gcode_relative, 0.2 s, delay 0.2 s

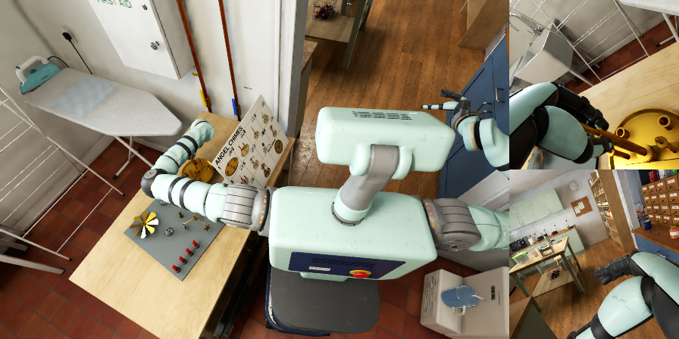R 437 -324 1301, 71 60 -37, 65 -76 3, 81, tips 13 -10 103, 18 89 104, 3 90 105. L 381 551 998, 0 0 -100, 15 -99 0, 6, tips 13 -29 104, 20 -48 105, 5 -47 105. Base. Camera -234 143 1871, 54 11 -83, 11 -99 -6

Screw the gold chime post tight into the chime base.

T1 G91 G1 X-0.4 Y0.1 Z0.2
T2 G91 G1 X-0.5 Y-0.3 Z0.4 A-0.5 B-0.1 C-22.0 S0.0
T2 M100 (index) -0.8 1.3 0.6
